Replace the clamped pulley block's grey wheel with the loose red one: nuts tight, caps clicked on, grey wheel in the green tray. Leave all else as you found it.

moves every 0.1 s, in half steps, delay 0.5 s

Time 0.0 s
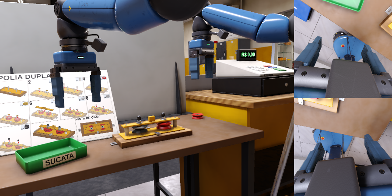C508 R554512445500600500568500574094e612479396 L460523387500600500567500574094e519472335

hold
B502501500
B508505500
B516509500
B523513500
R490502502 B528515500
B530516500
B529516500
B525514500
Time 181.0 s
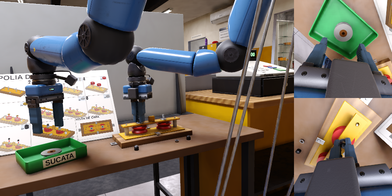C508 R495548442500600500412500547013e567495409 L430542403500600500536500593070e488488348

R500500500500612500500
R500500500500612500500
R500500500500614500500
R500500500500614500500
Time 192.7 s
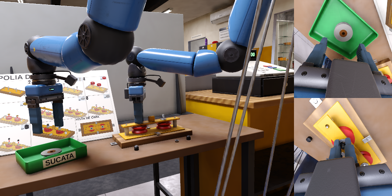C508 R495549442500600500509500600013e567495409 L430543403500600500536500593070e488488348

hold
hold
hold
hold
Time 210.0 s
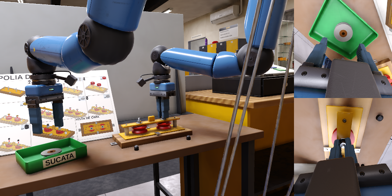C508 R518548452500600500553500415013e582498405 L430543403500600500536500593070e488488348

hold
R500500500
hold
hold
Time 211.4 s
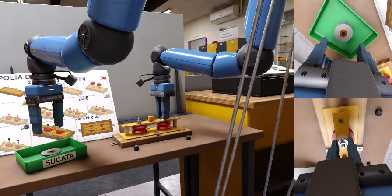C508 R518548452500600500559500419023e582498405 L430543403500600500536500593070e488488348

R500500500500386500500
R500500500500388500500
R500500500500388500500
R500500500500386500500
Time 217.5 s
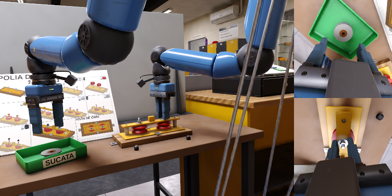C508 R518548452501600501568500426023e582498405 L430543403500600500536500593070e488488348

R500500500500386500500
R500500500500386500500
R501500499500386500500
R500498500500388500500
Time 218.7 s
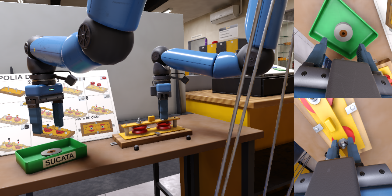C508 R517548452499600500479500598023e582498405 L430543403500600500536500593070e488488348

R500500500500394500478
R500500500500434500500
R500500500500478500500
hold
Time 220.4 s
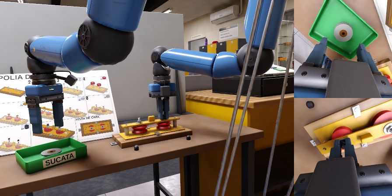C508 R518549452500600499403500476013e582498405 L430543403500600500536500593070e488488348

R500498500501614499500
R500498500500612500500
R500498500500612500500
R500498500500614500500
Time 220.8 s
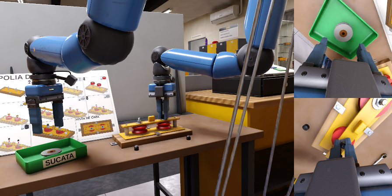C508 R517549452500600499410500543013e582498405 L430543403500600500536500593070e488488348

R501498499500614500500
R501498499500614500500
R501498499500614500500
R501498499500614500500
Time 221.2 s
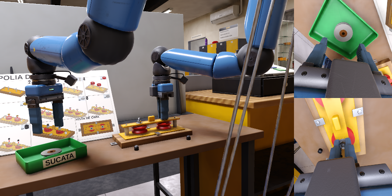C508 R517549452500600500474500597013e582498405 L430543403500600500536500593070e488488348

R501498499500614500500
R500498497500612500500
R500498497500612500500
R500498497500614500500
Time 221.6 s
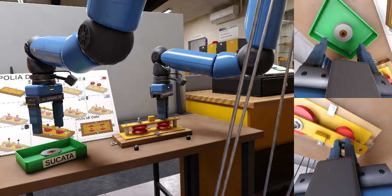C508 R517549452500600500558500581013e582498405 L430543403500600500536500593070e488488348

R500498497500614500500
R500498497500612500500
R500498497500614500500
R500498497500614500500
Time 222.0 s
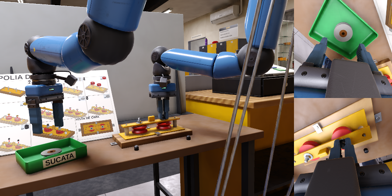C508 R517549452500600501600500508013e582498405 L430543403500600500536500593070e488488348

R499498499500614500500
R499498499500612500500
R499498499501604501510
R499498499501566501500
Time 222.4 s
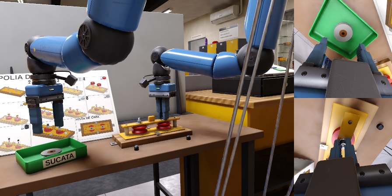C508 R518549452501600501570500429013e582498405 L430543403500600500536500593070e488488348

R499498499499522501500
hold
hold
hold
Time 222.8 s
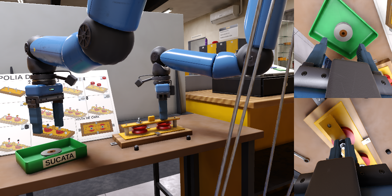C508 R518549452501600500492500400013e581498405 L430543403500600500536500593070e488488348

R500498500500492500500
R501500501500452500500
R501500501500408500500
R501500499500390500500
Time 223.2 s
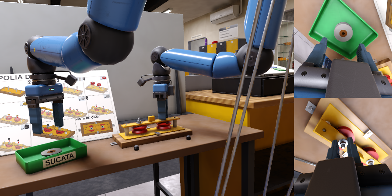C508 R517549452500600500473500404023e582498405 L430543403500600500536500593070e488488348

R501500499500388500500
R500500500500388500500
R500498500500386500500
R500498500500386500500
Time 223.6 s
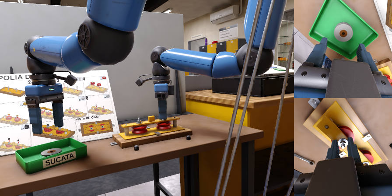C508 R517549452500600500498500400023e581498405 L430543403500600500536500593070e488488348

R500500500500386500500
R500500500500386500500
R500500500500388500500
R500500500500386500500
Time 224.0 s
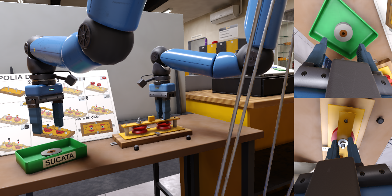C508 R517549452501600500575500434023e582498405 L430543403500600500536500593070e488488348

R501500499500386500500
R501498499500388500500
R500498500500386500500
R500500500500386500500
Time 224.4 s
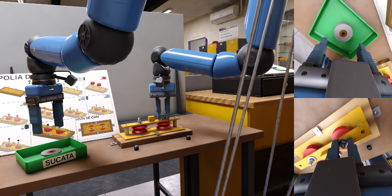C508 R517549452500600501599500515023e582498405 L430543403500600500536500593070e488488348

R500500500500388500500
R500500500500386500500
R500498500500386500500
R500498500500388500500
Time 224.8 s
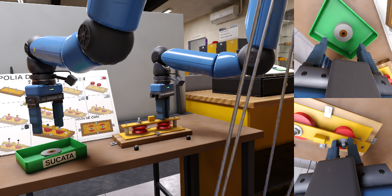C508 R518549452499600501552500585023e582499405 L430543403500600500536500593070e488488348

R500500500500386500500
R500500500501386499500
R500500500500388500500
R501500499500388500500
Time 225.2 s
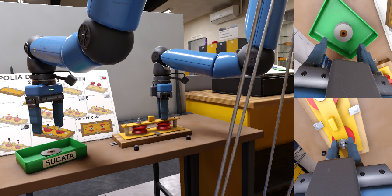C508 R517549452499600500468500595023e582498405 L430543403500600500536500593070e488488348

R501498499500394500478
R500498500500434500500
R500500500500478500500
hold
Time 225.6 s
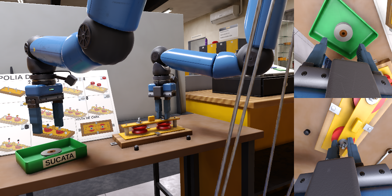C508 R517549452500600500407500536023e582498405 L430543403500600500536500593070e488488348

hold
hold
R500498500500508500500
R500500500500548500500
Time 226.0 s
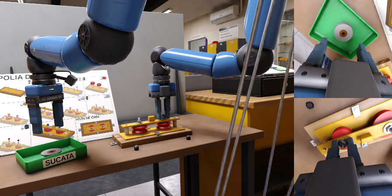C508 R517548452500600500403500476023e581498405 L430543403500600500536500593070e488488348

R500500500501592501500
R500500500501610501500
R500500500500612500500
R500500500500614500500
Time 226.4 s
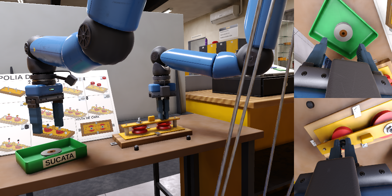C508 R518549452501600500403500476013e582498405 L430543403500600500536500593070e488488348

R500500500500614500500
R500500500500614500500
R500500500500612500500
R501500499500612500500
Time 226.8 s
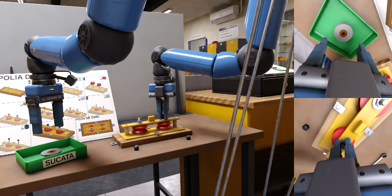C508 R517549452500600500410500543013e582498405 L430543403500600500536500593070e488488348

R501500499500614500500
R501500499500614500500
R501500499500614500500
R501500499500614500500
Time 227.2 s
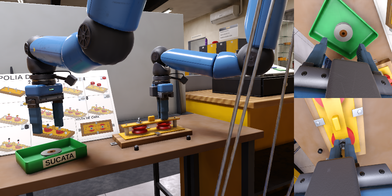C508 R517549452500600500475500597012e582498405 L430543403500600500536500593070e488488348

R501500499500614500500
R500500497500614500500
R500500497500614500500
R500500497499612501500
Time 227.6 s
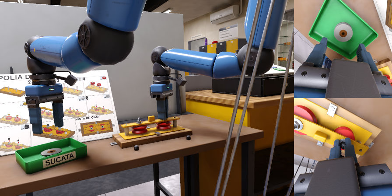C508 R517549452500600501558500582013e582498405 L430543403500600500536500593070e488488348

R500500497499612501500
R500500497500614500500
R500500497500614500500
R500500497500612500500
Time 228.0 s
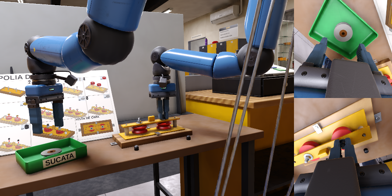C508 R517549452500600501600500507013e582498405 L430543403500600500536500593070e488488348

R499500499500606500510
R499500499500566500500
hold
hold
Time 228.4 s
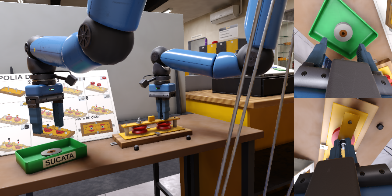C508 R518549452501600500570500429013e582498405 L430543403500600500536500593070e488488348

hold
hold
hold
R500490500
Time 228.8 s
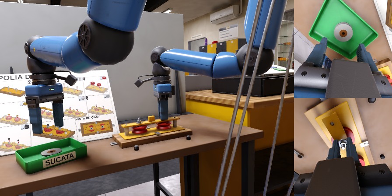C508 R517549452501600500516500401023e582498405 L430543403500600500536500593070e488488348

R500478500
R500470500
R501470501500496500510
R501478517500472500500
R500490535500442500500
R498500550500418500500
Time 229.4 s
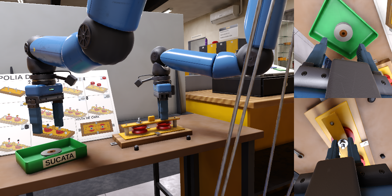C508 R517548452501600500516500401023e581498405 L430543403500600500536500593070e488488348

R499504558500400500500
R499508561500392500500
R497512560500392500500
R499514558500392500500
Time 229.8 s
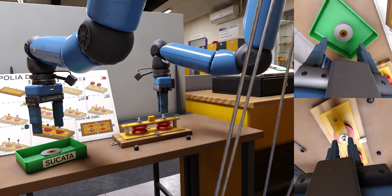C508 R517542454500600500525500403023e580498406 L430543403500600500536500593070e488488348

R499516558500392500500
R499518558501392501500
R499518558501392501500
R500518557500392500500
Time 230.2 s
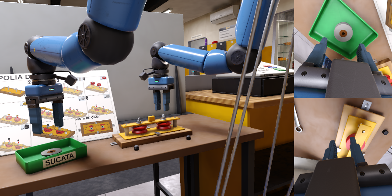C508 R517543466500600500583500444033e576496412 L430543403500600500536500593070e488488348

R500518557500392500500
R499518558501390501500
R497518560501388501500
R499516558503388500500
